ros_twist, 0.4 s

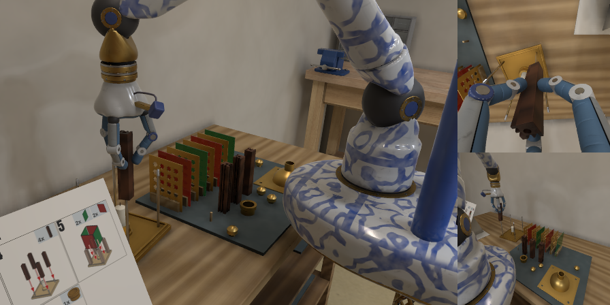R 448 322 227, -1 -2 -100, 59 81 -3, 19, tips 0 -19 146, 14 6 145, -16 10 146. Base. Camera -58 820 542, 46 -80 -39, -85 -52 6

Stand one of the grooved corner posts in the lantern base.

twist: {linear: {x: 0.002, y: 0.000, z: -0.021}, angular: {x: 0.00, y: 0.00, z: 0.00}}
gripper: {position: 0.004}
thumb: {thumb_x: 0.000, thumb_y: -0.008, thumb_z: 0.004}
index: {index_x: 0.012, index_y: 0.011, index_z: 0.009}
middle: {middle_x: -0.008, middle_y: 0.003, middle_z: 0.003}
cmd_vel: {linear: {x: 0.000, y: 0.000}, angular: {z: 0.000}}
